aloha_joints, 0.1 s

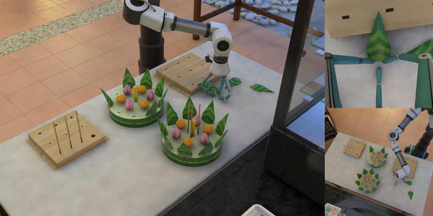R joints 62 28 -83 74 67 -77 -6, 646 -170 -19, 0 0 -100, 60 80 0, 23, tips 0 -18 167, 15 9 167, -15 9 167. Torso joints 458. Base. Camera 1557 -1275 1056, -59 51 -62, 66 75 -1
[1.085, 0.483, -1.443, 1.285, 1.176, -1.350, -0.110, 0.13, 0.000, -0.018, 0.167, 0.015, 0.009, 0.167, -0.015, 0.009, 0.167, 0.458, 0.000, 0.000, 0.000]

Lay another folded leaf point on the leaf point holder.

[1.082, 0.482, -1.445, 1.282, 1.175, -1.345, -0.110, 0.13, 0.000, -0.018, 0.168, 0.015, 0.009, 0.168, -0.016, 0.009, 0.168, 0.458, 0.000, 0.000, 0.000]
